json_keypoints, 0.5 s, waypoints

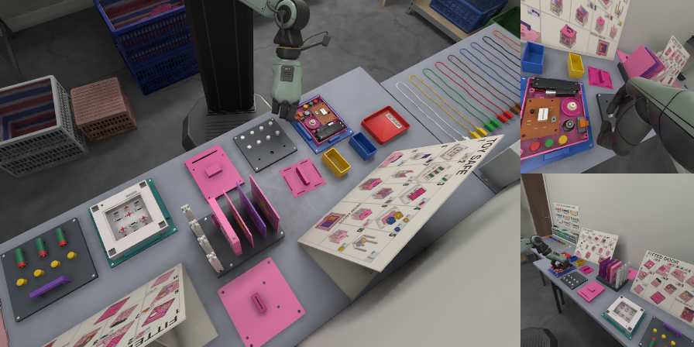R 435 198 65, -1 2 -100, 98 -21 -2, 8, tips 22 37 128, 24 74 130, 8 53 89, -13 49 79. Base. Camera 988 53 770, -45 5 -89, 9 100 1
{"arm": {"points": [436.9, 195.0, 184.5, 421.7, 200.4, 64.8, 448.7, 194.7, 64.3], "thumb": [22.4, 36.6, 128.0], "index": [23.7, 74.2, 130.5], "middle": [8.3, 52.5, 89.4], "ring": [-13.4, 48.6, 79.1]}, "base": [0.0, 0.0, 0.000]}

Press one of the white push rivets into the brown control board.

{"arm": {"points": [439.8, 146.5, 165.2, 428.3, 153.0, 45.2, 451.2, 139.6, 45.2], "thumb": [22.4, 38.4, 128.9], "index": [23.8, 74.8, 131.1], "middle": [8.2, 51.8, 89.0], "ring": [-13.4, 48.9, 79.4]}}
